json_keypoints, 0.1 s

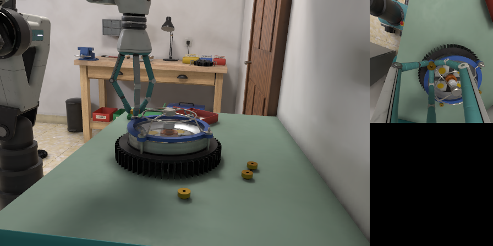R 440 -160 101, 0 0 -100, 98 -18 0, 18, tips 0 -14 198, 13 8 199, -14 9 198. Base. Camera 612 -910 294, -5 96 -28, 100 7 4
{"arm": {"points": [439.4, -160.1, 221.0, 420.9, -156.1, 101.0, 458.3, -163.0, 101.0], "thumb": [0.0, -14.3, 198.1], "index": [13.2, 8.1, 198.7], "middle": [-14.0, 8.7, 198.4]}, "base": [0.0, 0.0, 0.000]}

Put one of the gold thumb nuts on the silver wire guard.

{"arm": {"points": [440.2, -160.3, 218.8, 431.8, -151.0, 98.9, 447.5, -167.9, 98.7], "thumb": [-1.0, -2.3, 194.1], "index": [-6.7, 0.2, 191.5], "middle": [7.0, -3.9, 189.5]}, "base": [0.1, 0.0, 0.000]}
